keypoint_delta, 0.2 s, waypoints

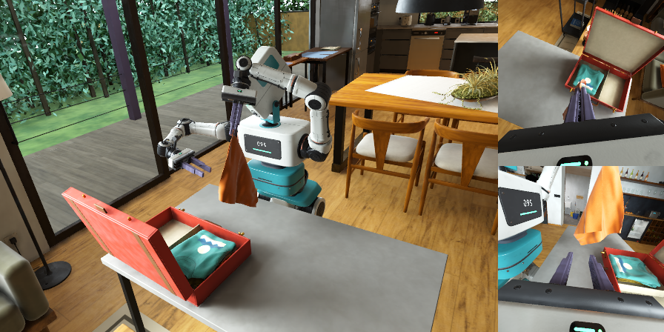R -248 689 1350, 80 26 -54, -56 0 -83, 40. L -90 441 1171, -22 82 -53, -97 -21 8, 2. Base. Camera 1672, -3 45 89, 100 7 0

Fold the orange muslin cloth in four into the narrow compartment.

R500500500 L503503500482489494490490486 B500500500
